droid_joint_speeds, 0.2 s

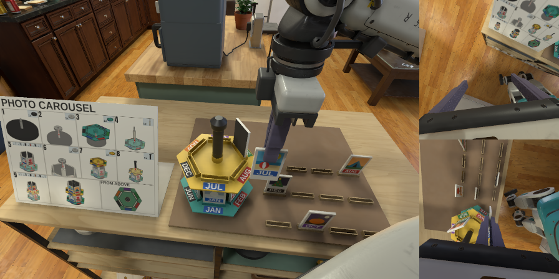R joints 96 63 -71 128 -72 108 11, 328 -252 1063, -1 -1 -100, -84 54 0, 5. L joints -15 132 29 95 131 -94 23, 403 362 1175, 0 0 -100, 0 -100 0, 128. Torso joints 376. Base. Head -26 44. Camera 144 -36 1349, 65 -32 -69, -44 -90 0

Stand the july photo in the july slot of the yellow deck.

[0.40, -0.76, -0.51, -0.52, -0.04, -0.21, 0.22, 1.00, 0.00, 0.00, 0.00, 0.00, 0.00, 0.00, 0.00, 0.00, 0.000, 0.000, 0.000, 0.00, 0.00, 0.00]
